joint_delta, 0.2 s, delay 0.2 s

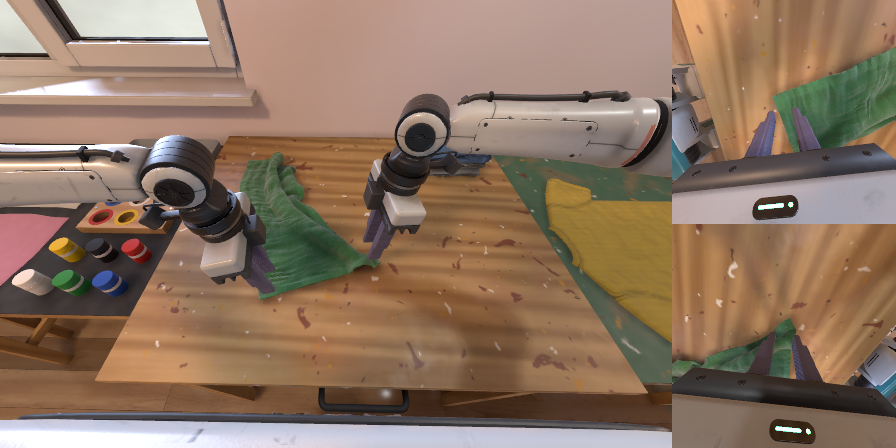R joints 95 30 -99 103 97 -76 -29, 431 -69 889, -3 14 -99, -99 -17 0, 31. L joints 94 48 -100 126 88 -74 -3, 361 137 879, 2 -14 -99, 99 17 0, 33. Torso joints 340. Base. Camera 147 1 1303, 63 1 -77, 1 -100 0

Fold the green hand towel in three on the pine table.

R491487497494489509506500 L490504494498486507495500 B500500500
